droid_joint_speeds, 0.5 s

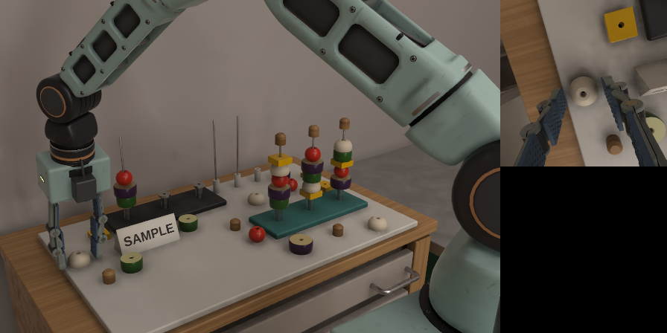R joints -29 49 -1 81 -6 41 29, 592 282 41, 18 1 -98, 6 -100 0, 49. Torso joints 435. Base. Camera -242 476 517, 78 -50 -37, -54 -84 0

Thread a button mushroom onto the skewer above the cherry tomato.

[0.00, 0.01, 0.00, 0.00, 0.00, -0.01, 0.00, 0.72, 0.000, 0.000, 0.000, 0.000]
